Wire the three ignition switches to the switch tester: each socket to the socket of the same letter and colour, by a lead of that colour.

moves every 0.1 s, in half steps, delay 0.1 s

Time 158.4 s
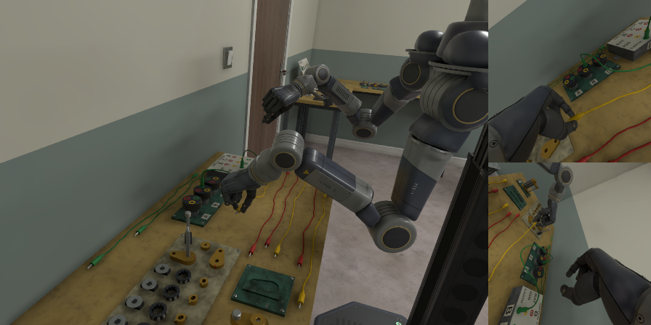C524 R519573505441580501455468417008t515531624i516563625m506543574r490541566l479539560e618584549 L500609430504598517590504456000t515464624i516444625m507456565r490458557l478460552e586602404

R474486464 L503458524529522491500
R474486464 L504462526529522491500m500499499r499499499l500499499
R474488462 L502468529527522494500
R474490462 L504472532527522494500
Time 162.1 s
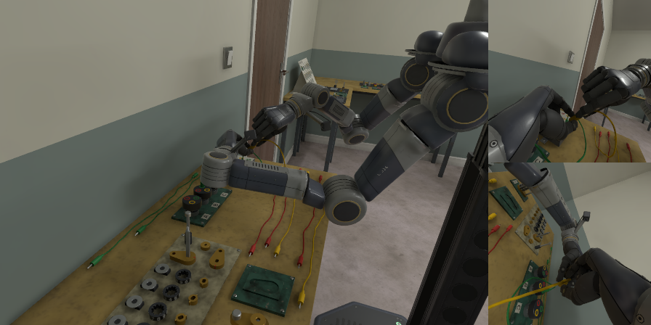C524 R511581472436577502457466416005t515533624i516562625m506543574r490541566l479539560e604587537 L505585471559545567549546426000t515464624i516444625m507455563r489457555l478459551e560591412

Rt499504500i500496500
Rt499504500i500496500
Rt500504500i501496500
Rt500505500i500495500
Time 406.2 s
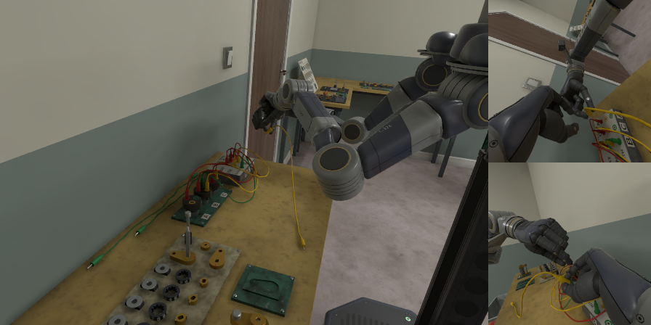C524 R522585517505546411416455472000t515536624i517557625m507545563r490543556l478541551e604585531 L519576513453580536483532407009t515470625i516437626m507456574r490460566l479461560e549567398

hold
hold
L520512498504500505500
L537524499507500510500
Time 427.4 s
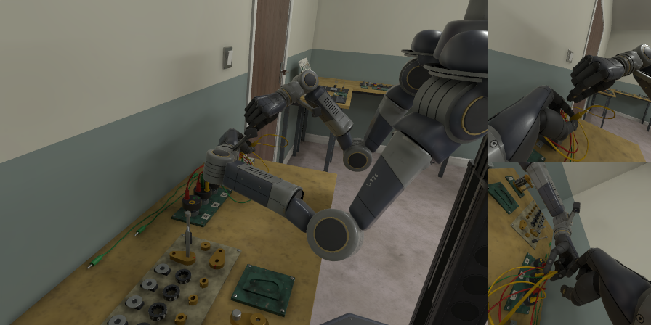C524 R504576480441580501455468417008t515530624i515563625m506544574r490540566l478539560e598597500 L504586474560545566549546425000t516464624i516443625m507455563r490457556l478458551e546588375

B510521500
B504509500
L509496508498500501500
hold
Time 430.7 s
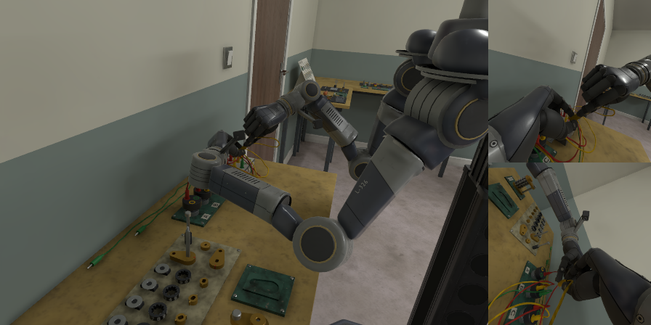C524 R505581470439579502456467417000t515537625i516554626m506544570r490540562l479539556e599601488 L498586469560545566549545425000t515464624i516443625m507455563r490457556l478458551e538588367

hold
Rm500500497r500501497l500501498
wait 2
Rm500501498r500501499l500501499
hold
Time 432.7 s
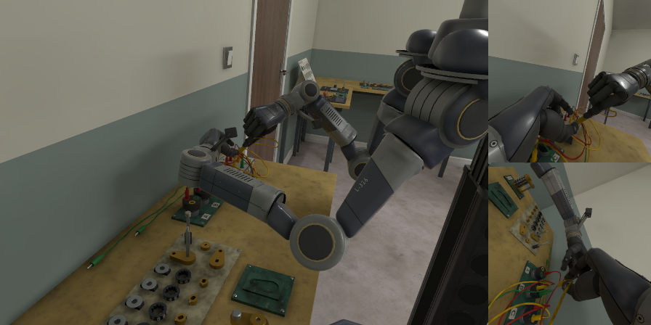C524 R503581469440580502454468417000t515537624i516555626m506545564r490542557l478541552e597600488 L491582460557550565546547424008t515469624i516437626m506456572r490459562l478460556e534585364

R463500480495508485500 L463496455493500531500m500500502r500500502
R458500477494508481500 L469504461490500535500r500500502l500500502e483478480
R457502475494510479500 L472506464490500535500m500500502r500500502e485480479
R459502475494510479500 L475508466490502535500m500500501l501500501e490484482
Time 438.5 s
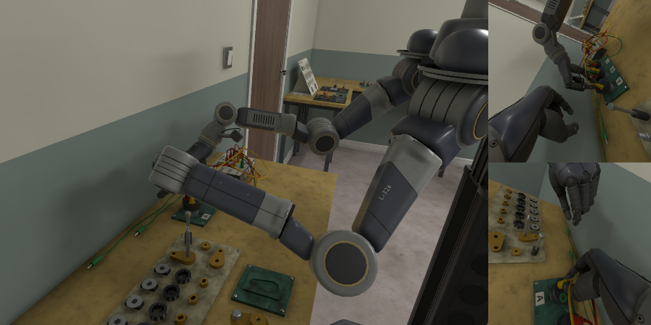C524 R466612449502599490419495442000t514538624i516555626m506545564r489542557l478541552e560577482 L454594419453580537483532407008t515469624i516437626m506456574r490460566l479461560e538581348

R507514502
R504504501
R502494499
R502494501
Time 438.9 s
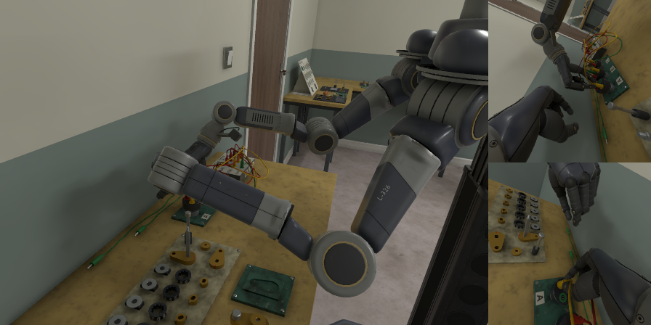C524 R466611449504599491419498442000t514538624i516555626m506545564r489542557l478541552e559576482 L454595419453580537483532407008t515469624i516437626m506456574r490460566l479461560e538582348

R502494501
hold
hold
hold
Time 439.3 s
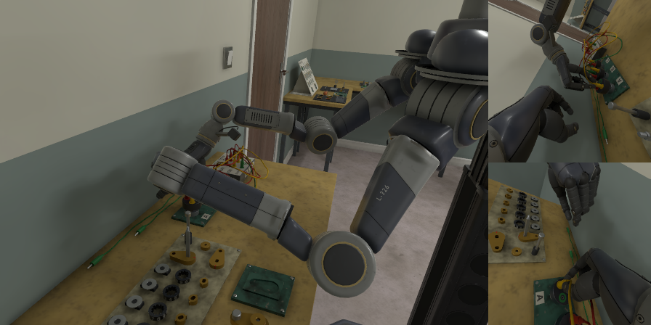C524 R466611449504599491419498442000t514537624i516555626m506545564r489542557l478541552e559576482 L454595419453580536483532407008t515469624i516437626m506456574r490460566l479461560e538581348

hold
R502494501
hold
R502492501
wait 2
Rt501506499i501493498m500499501
Rt501505499i501494498r500500501l500500501 Lt500501500i499499500
Rt501500499i500500499m500498503r500500502l501498502
Rt501495499i500507499m500498505r501498507l500499503
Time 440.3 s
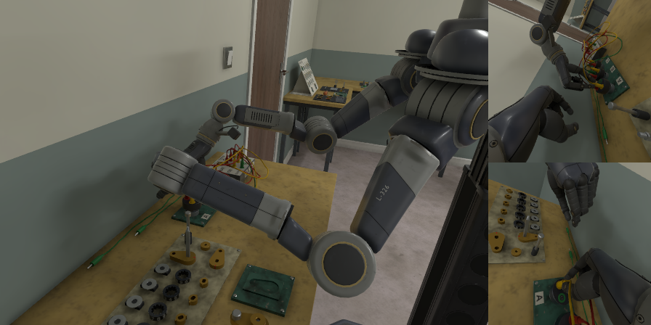C524 R466611449504599491419498442000t514537625i516554626m506544565r490542558l478541553e559576482 L454595419453580537483532407008t515469624i515436626m506456574r490460566l479461560e538581348

Rt501494500i499509500m500500507r500500505l501499505
R504500501t501494500i499508500r500500504l500499504
Rt500497500m500501504r500500502l501499504
Rt500499500l500500502
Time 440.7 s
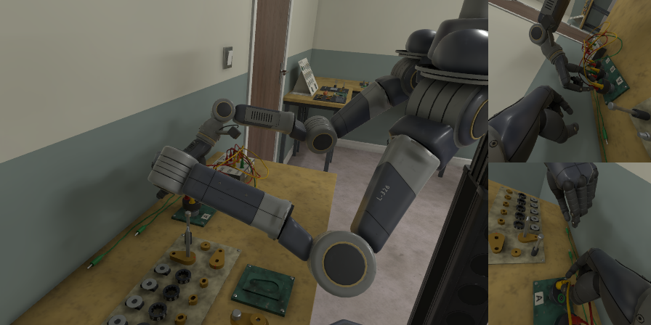C524 R466610449504600491419498442007t515531624i516563625m506543573r490541564l478539558e559575482 L454594419453580537483532407009t515470624i515436626m506456574r490460566l479461560e538581348

Rr500499501
R499486509r500500501 L499502502499494498500
R491464524r500500501 L494512506500482492500
R492440536 L490516509500476487500e502502501
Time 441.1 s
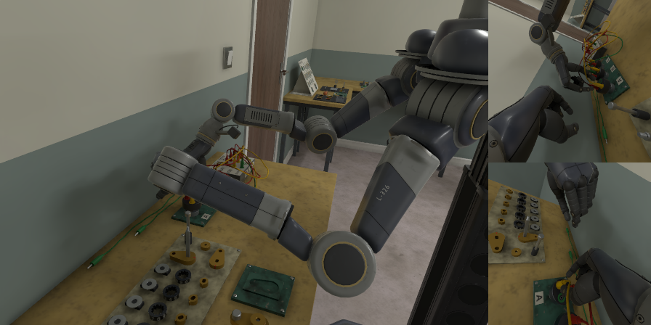C524 R465608450504600491419498442008t515530624i515563625m506544574r490540566l478539560e557573483 L453595419453581535487532406009t515470624i515436626m506456574r490460566l479461560e539582348

R505424544 L490516507502474485500
R524426558504502505500 L489514505500472485500
R541444573505502509500 L492514507500472487500
R553462584507502510500 L492512507500474487500
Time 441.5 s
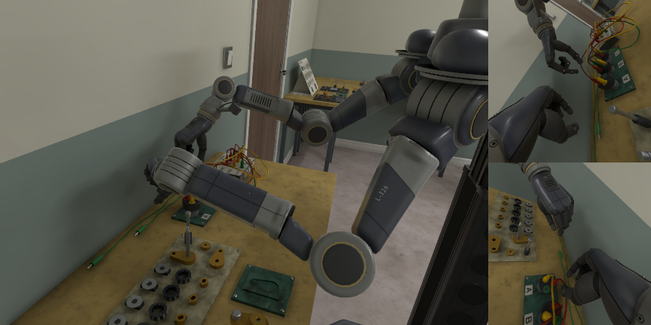C524 R467593461501600492418497442008t515530624i515563625m506544574r490540566l478539560e558574489 L450600421456586526510533406009t515470624i515436626m506456574r490460566l479461560e539583349

R557474589508502514500 L492512509500474487500
R557480589508502514500 L492514507500474487500
R557482589508502514500 L492514507500474487500
R555480590509502516500 L491512505500472485500
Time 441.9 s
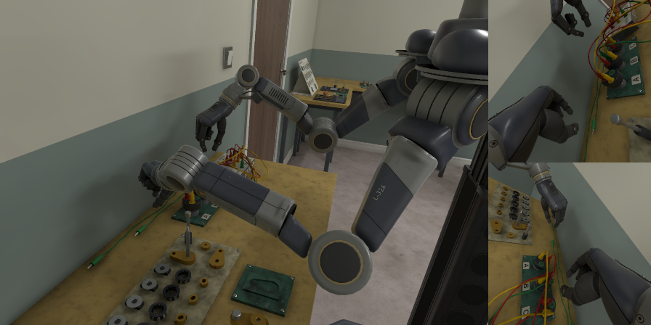C524 R477588478492600498418492443008t515530624i515563625m506544574r490540566l478539560e566580495 L449603422460590519529532410009t515470624i515436626m506456574r490460566l479461560e539583350

R555480590509502516500 L491512505500472485500
R557482589511502515500 L491512505500474487500
R557482589511502515500 L491512505500474487500e486494510
R554482588509502516500 L491512505500472485500
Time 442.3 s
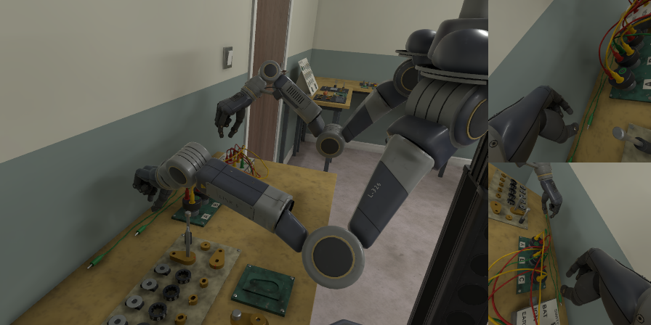C524 R489584499479598505418485444008t515530624i515563625m506544574r490540566l478539560e576587501 L446606422467594511550527418009t515470624i515436626m506456574r490460566l479461560e537583353

R554482588510502518500 L491512505500472485500
R554480588510502518500 L491512505500474487500
R554480588509502516500 L489512505500474487500
R554480588509502516500 L489512503500474487500
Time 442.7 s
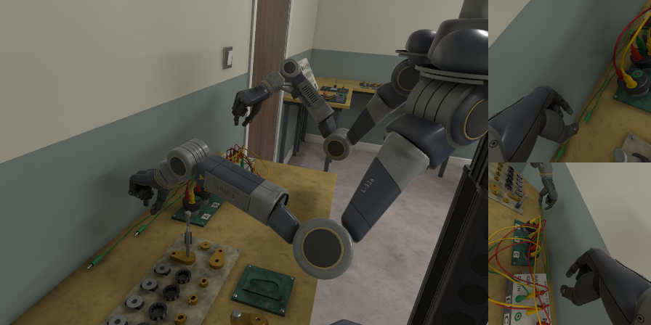C524 R501579521464592514420478444008t515530624i515563625m506544574r490540566l478539560e586590505 L444610423477597505571520432009t515470624i515436626m506456574r490460566l479461560e533582358

R554482588509502516500 L489514503500472487500
R554482588510504514500 L489514503500472485500
R554482588508504514500 L489514503502474485500
R550482583508502512500 L489516503500474487500
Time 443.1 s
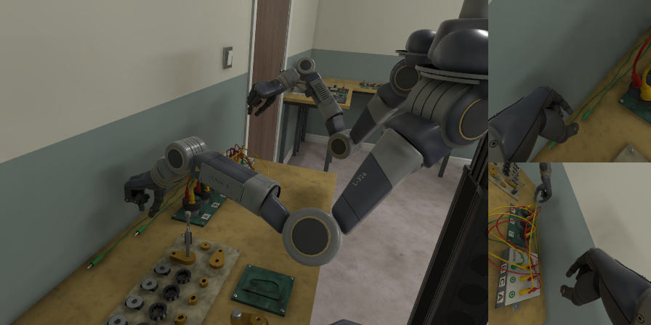C524 R511575539455587520422473444008t515530624i515563625m506544574r490540566l478539560e590591509 L441613424486599502584513447009t515470624i515436626m506456574r490460566l479461560e531581362

R546484576507502510500 L489518503500474487500
R540486563505502509500 L487518504501478489500
R532488549504500507500 L485520505500484492500
R519492530 L489516503501492496500
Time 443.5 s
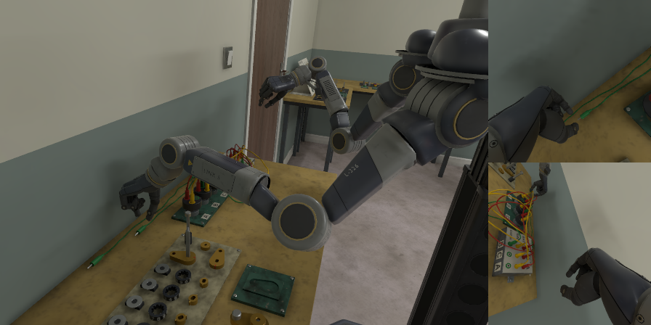C524 R522571557447581525424468444008t515530624i515563625m506544574r490540566l478539560e593589515 L438618425497600501594503465009t515470624i515436626m506456574r490460566l479461560e526577368

R510496512 L496506501500496500500
hold
R501498496
hold
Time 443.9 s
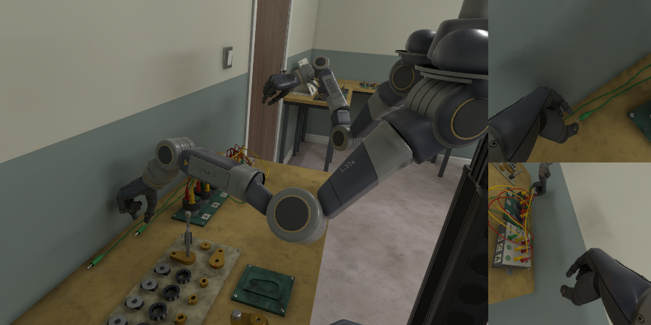C524 R524571560447581526424468443008t515530624i515563625m506544574r490540566l478539560e593588516 L437619426498600500595502468009t515470624i515436626m506456574r490460566l479461560e525577369

R501498498501500502500 L501500498
L500502500
L495516504499502498500
L490530509
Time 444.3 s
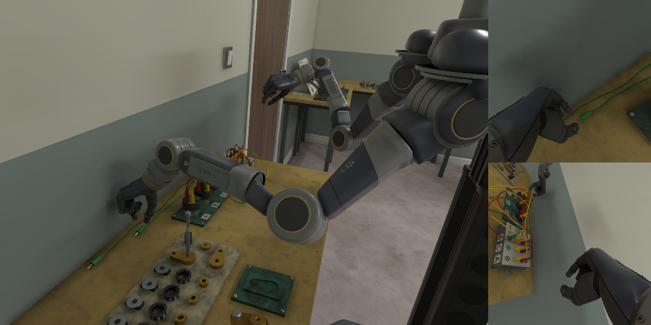C524 R523571560446580526424468443008t515530624i515563625m506544574r490540566l478539560e593588516 L437620426498600500595502468009t515470624i515436626m506456574r490460566l479461560e525577369

L491540511
L495540506
L499530502
L502520499
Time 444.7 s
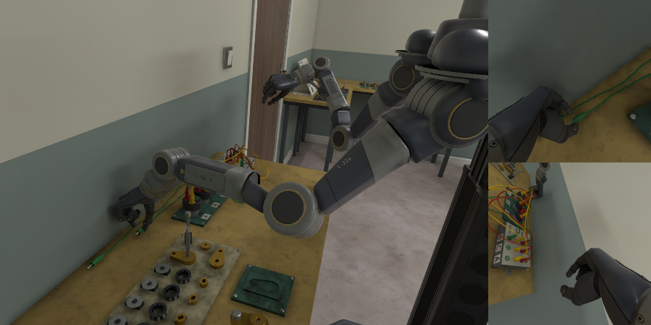C524 R523571560446580526424468443008t515530624i515563625m506544574r490540566l478539560e593588516 L435628428499600500594501467009t515470624i515436626m506456574r490460566l479461560e524577373

L504510499
hold
L501504498
R499500498 Lt500501500
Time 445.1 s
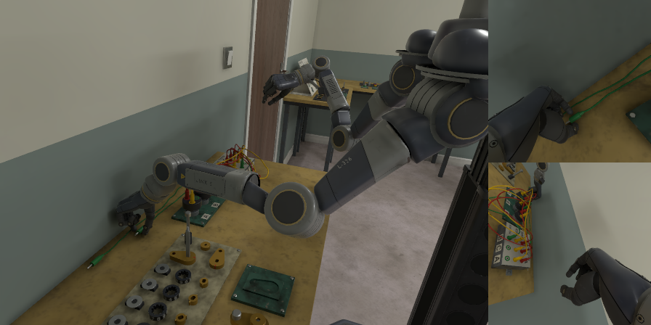C524 R524570560446580526424468443008t515530624i515563625m506544574r490540566l478539560e593588516 L435630428499600500594501467009t515470624i515436626m506456574r490460566l479461560e525577374

Lt500496500i501505500
hold
Li501506500
Lt500495500i500506500
Lt500495500i500506500
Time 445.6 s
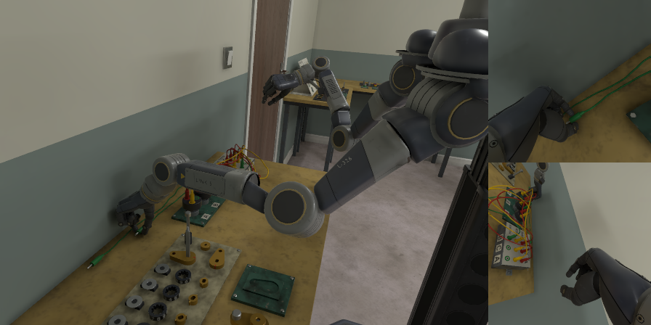C524 R523571560446580526424468443008t515530624i515563625m506544574r490540566l478539560e593588516 L435630428499600500594501467004t515468624i516441626m506456574r490460566l479461560e525577374

Lt500495500i501506500
Lt501496498i501505498
Lt501491497i502508496m500500498r500500498l500499498
Lt501487496i502512495m500500497r500500497l501500497
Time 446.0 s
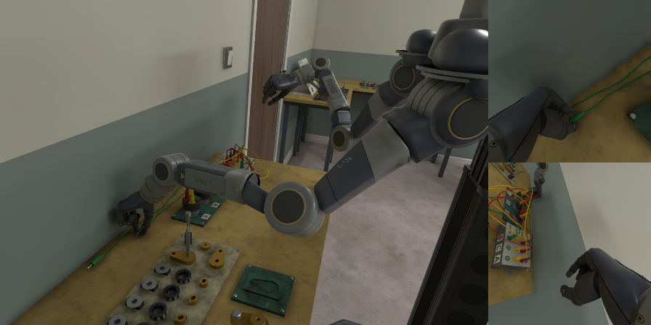C524 R523571560446580526424468443008t515530624i515563625m506544574r490540566l478539560e593588516 L434630428498600500594502467002t515467625i516444626m506456574r490460566l479461560e525577374

Lm500500497r500500497l501500497
Lt501488496m500500497r500500497l501500497
Lm500500497r500500497
hold
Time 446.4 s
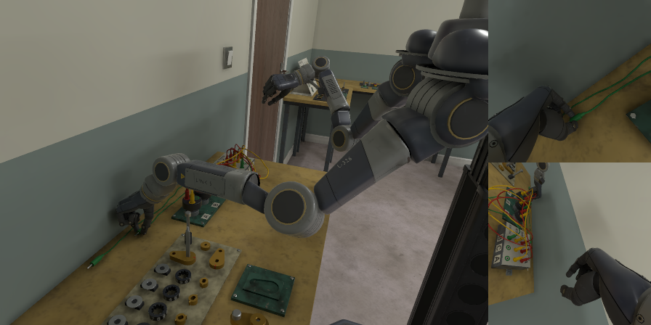C524 R523571560446580526424468443008t515530624i515563625m506544574r490540566l478539560e593588516 L435630428498600500594501467000t515465624i516444626m506456570r490460562l479461556e525577374

Lm500500497r500500497l500500498
hold
Lm500500497r500499497l500500498
hold
R499500498 Lm500500497l500499498
R499502496 Lr499499499
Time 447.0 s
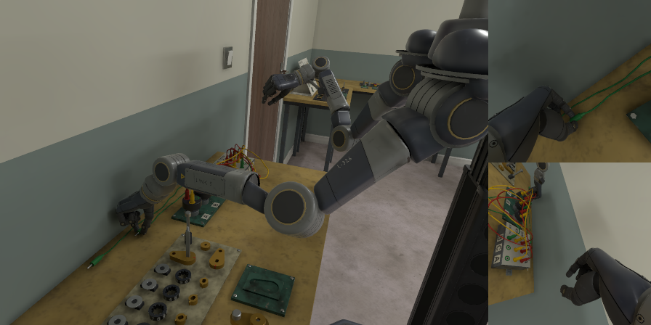C524 R523571560446580526424468443008t515530624i515563625m506544574r490540566l478539560e593588516 L435630428498600500594502467000t515466624i516445626m506456566r491459558l479461553e525577374

hold
Lm500499498r499499499l500499499
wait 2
Lt502488497r500498499l500499500
L504498499
L505478496e493492492
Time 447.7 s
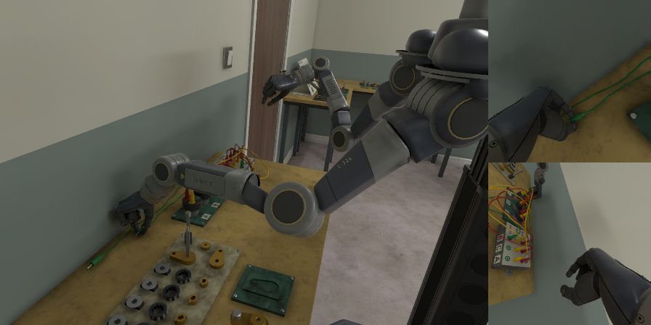C524 R523571560446580526424468443008t515530624i515563625m506544574r490540566l478539560e593588516 L435630428498600500594502467001t515466624i516445626m506455562r490457556l478458551e525577374

L506450498
L506422500
L509404503
L512394511
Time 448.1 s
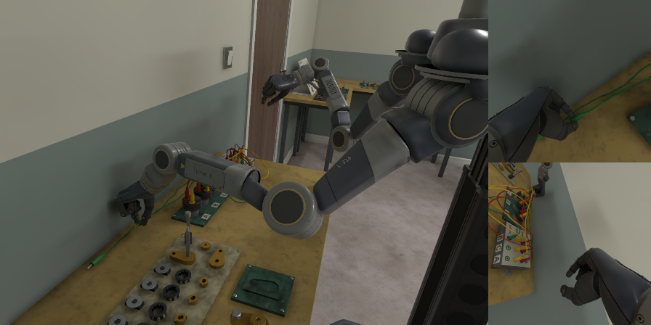C524 R523571560446580526424468443008t515530624i515563625m506544574r490540566l478539560e593588516 L436618428498600500594502467001t515465625i516444626m506455562r490457556l478458551e523574371

L515392521501500502500e477468499
L517394528504502507500e481472500
L518396532506500513500e486478502
L522398537505500517500e486478508
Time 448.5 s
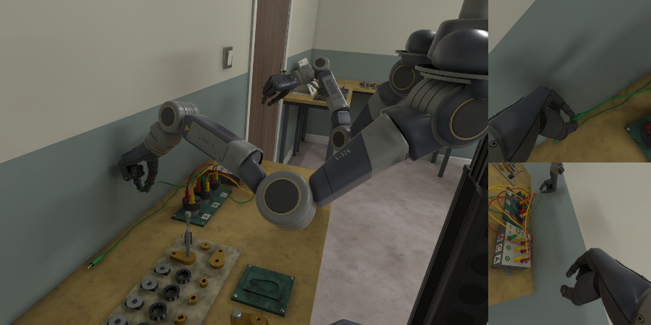C524 R523571560446580526424468443008t515530624i515563625m506544574r490540566l478539560e593588516 L438594433494600502594506466001t515465625i516444626m506455562r490457556l478458551e519569370

L524402543505500517500e485478513
L524402545507500517500e482474518
L525404547508500519500
L524402545506500521500
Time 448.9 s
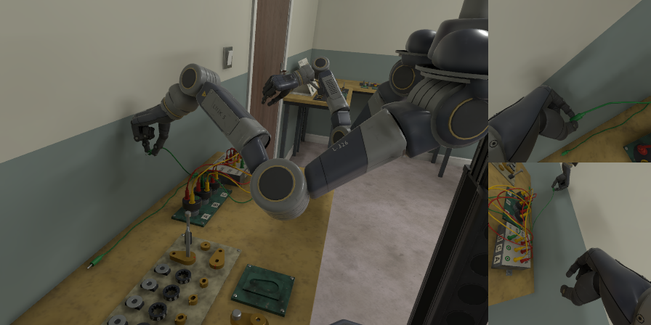C524 R523571560446580526424468443008t515530624i515563625m506544574r490540566l478539560e593589516 L442575442483598506593519467001t515465625i516444626m506455562r490457556l478458551e516565373

L524402545506500521500
L524404545508500520500
L524404545508500520500e483460528
L524404545508500520500e484458530
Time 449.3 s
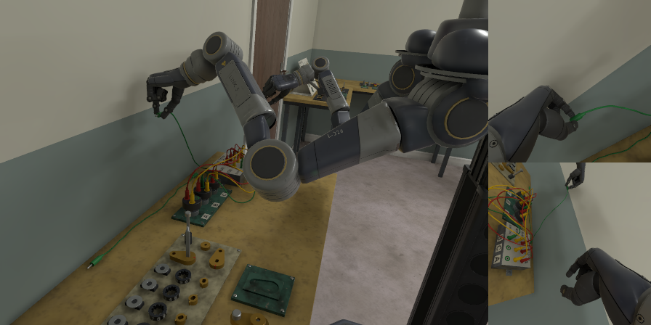C524 R523571560446580526424468443008t515530624i515563625m506544574r490540566l478539560e593588516 L447551454465593512588537469001t515465625i516444626m506455562r490457556l478458551e512556380

L524404545508500520500e486456536
L524404545509502522500e488456537
L524404545507502523500e492458536
L524404545507500523500e494452542
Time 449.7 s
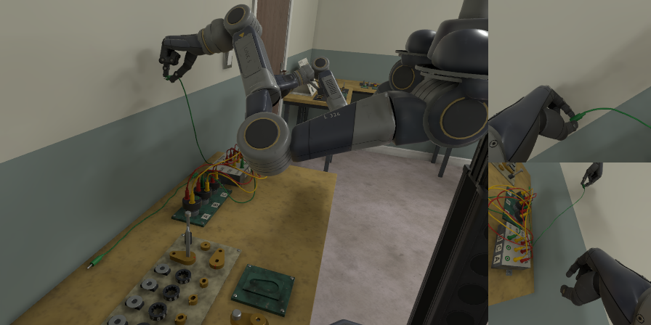C524 R523571560446580526424468443008t515530624i515563625m506544574r490540566l478539560e593588516 L452529465451585518580553471001t515465625i516444626m506455562r490457556l478458551e510546388

L524404543508500520500e496448543
L524406543508500520500e500452542
L524404543508500520500e503448545
L524404543508500520500e508450546
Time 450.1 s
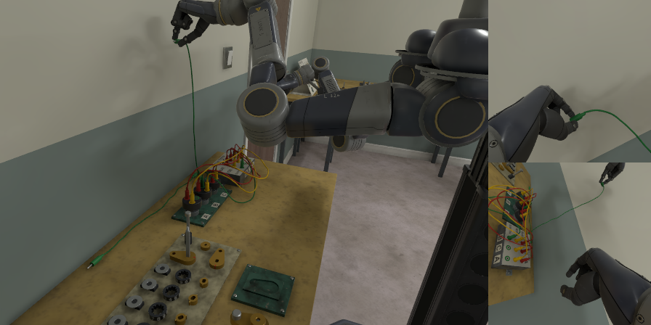C524 R523571560446580526424468443008t515530624i515563625m506544574r490540566l478539560e593589516 L456508476438575522571566475001t515465625i516444626m506455562r490457556l478458551e509535397

L524404543508500520500e509448543
L526404544508500519500e515444543
L530408545506500519500e520446544
L543414545505500517500
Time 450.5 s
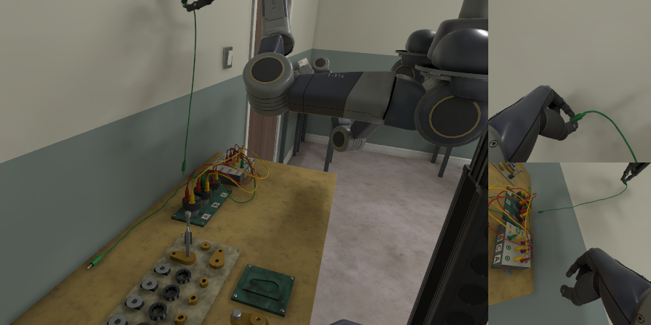C524 R523571560446580526424468443008t515530624i515563625m506544574r490540566l478539560e593589516 L460489485429565526562576478001t515465625i516444626m506455562r490457556l478458551e512525405

L558424545507502515500
L574440544505508509500
L588458540501514504500
L598474535501520502500
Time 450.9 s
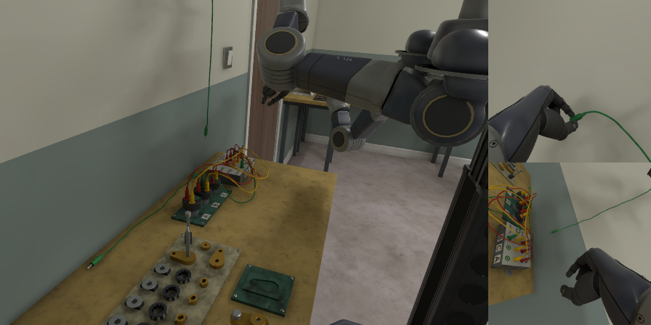C524 R523571560446580526424468443008t515530624i515563625m506544574r490540566l478539560e593589516 L472472496423557530553582480001t515465625i516444626m506455562r490457556l478458551e518515415

L602488532502524501500t503488496e512496519
L603496529502526499500e512498517
L602498527500526500500e515498523
L604498527500526500500e518500526
